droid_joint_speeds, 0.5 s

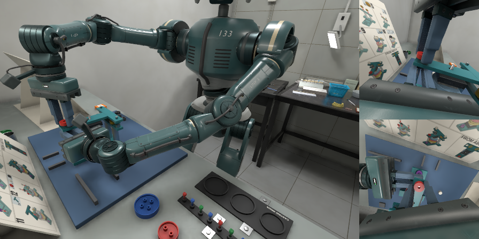R joints 99 26 -102 65 -79 87 -165, 584 -182 1002, 0 0 -100, 38 -93 0, 27. L joints 59 -9 -52 29 132 -57 81, 585 -180 963, 4 -100 -5, -100 -4 0, 13. Torso joints 407. Base. Camera 759 342 1249, -72 -52 -46, -60 80 3

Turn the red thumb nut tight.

[0.01, 0.00, -0.01, 0.00, 0.01, -0.01, 0.42, 1.00, 0.00, 0.00, 0.00, 0.00, 0.00, 0.00, 0.00, 1.00, 0.000, 0.000, 0.000, 0.000]
